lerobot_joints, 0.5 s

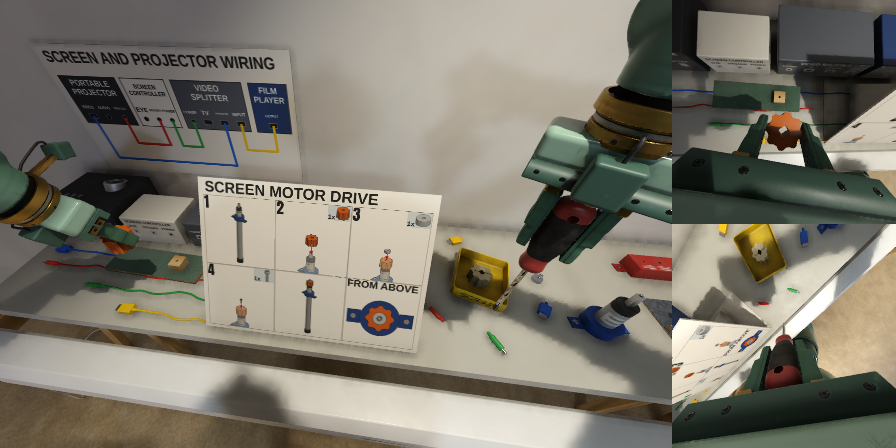R joints 135 49 -105 120 -96 111 -116, 372 -201 308, -2 0 -100, -53 -84 1, 32. L joints 88 95 -80 121 -118 79 -7, 421 438 185, 41 -8 -91, -20 -98 -1, 44. Torso joints 344. Base. Camera 145 10 525, 72 9 -69, 12 -99 0
{"right_j1.pos": 135.1, "right_j2.pos": 48.9, "right_j3.pos": -105.0, "right_j4.pos": 119.9, "right_j5.pos": -96.3, "right_j6.pos": 110.8, "right_j7.pos": -115.8, "right_grip.pos": 29, "left_j1.pos": 87.9, "left_j2.pos": 95.1, "left_j3.pos": -79.8, "left_j4.pos": 121.1, "left_j5.pos": -117.9, "left_j6.pos": 79.1, "left_j7.pos": -6.8, "left_grip.pos": 40, "t1.pos": 344.0, "forward.pos": 0.0, "left.pos": 0.0, "turn_left.pos": 0.0}

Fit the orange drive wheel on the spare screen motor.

{"right_j1.pos": 135.2, "right_j2.pos": 48.9, "right_j3.pos": -105.0, "right_j4.pos": 119.9, "right_j5.pos": -96.3, "right_j6.pos": 110.8, "right_j7.pos": -115.8, "right_grip.pos": 0, "left_j1.pos": 88.6, "left_j2.pos": 94.5, "left_j3.pos": -76.0, "left_j4.pos": 133.9, "left_j5.pos": -123.4, "left_j6.pos": 86.7, "left_j7.pos": 7.2, "left_grip.pos": 23, "t1.pos": 344.0, "forward.pos": 0.1, "left.pos": 0.1, "turn_left.pos": 0.0}
